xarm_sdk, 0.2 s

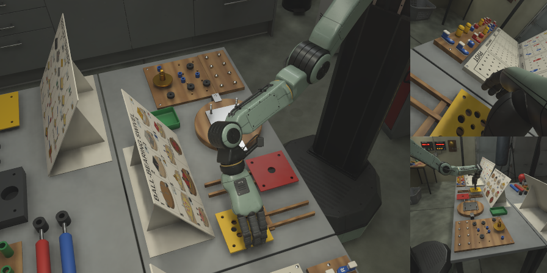R 762 65 52, -3 2 -100, 48 88 0, 115, tips 20 -24 142, 27 136 143, 5 136 144, -17 137 139. Base. Camera 1275 382 1071, -49 -45 -75, -67 75 -2
arm.set_servo_cartesian([761.5, 64.8, 52.5, 179.9, -2.0, 151.1])
arm.set_gripper_position(850)
arm.move_thumb(19.5, -23.5, 141.7)
arm.move_index(27.1, 135.5, 142.8)
arm.move_middle(5.1, 136.0, 143.9)
arm.move_ring(-16.5, 136.6, 139.2)
base.move(0.0, 0.0, 0.0)

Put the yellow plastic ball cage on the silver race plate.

arm.set_servo_cartesian([764.1, 63.0, 43.3, 179.9, -2.0, 151.0])
arm.move_thumb(19.6, -23.5, 141.7)
arm.move_index(27.2, 135.9, 142.5)
arm.move_middle(5.0, 136.6, 143.2)
arm.move_ring(-16.1, 137.0, 138.7)
base.move(0.1, 0.0, 0.0)
